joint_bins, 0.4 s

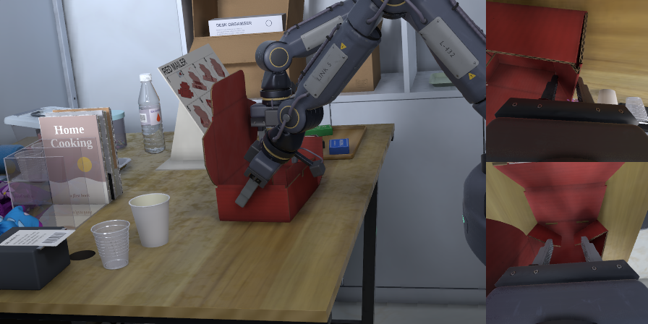R joints -4 49 19 72 -32 68 -56, 570 -87 826, 1 7 -100, -100 5 -1, 56. L joints -21 41 -17 102 -18 3 17, 600 105 802, 60 -19 -78, 15 98 -13, 35. Torso joints 387. Base. Camera 160 1603 1296, 27 -93 -26, -96 -25 -10

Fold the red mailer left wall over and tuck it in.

127 128 128 127 128 129 129 130 70 157 62 125 143 129 154 68 128 128 128 128
